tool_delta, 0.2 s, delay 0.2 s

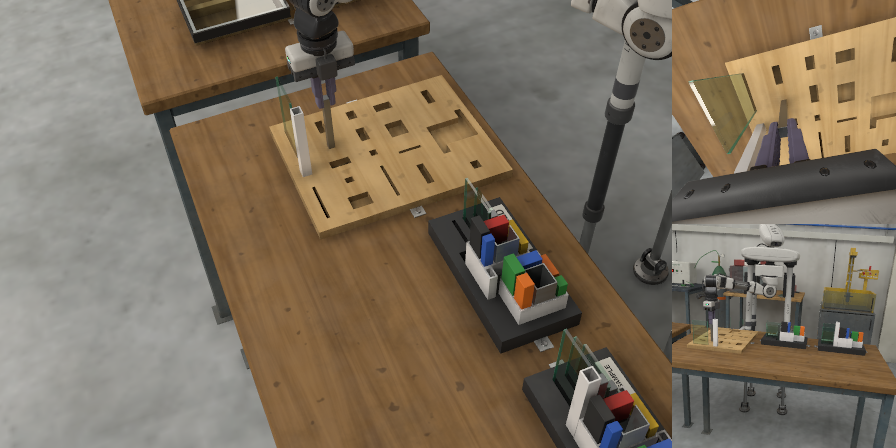R -99 953 1166, 0 100 0, 94 0 34, 12. Base. Camera 1071, -6 74 67, 100 8 0

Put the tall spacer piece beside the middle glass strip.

R493503455500500500488
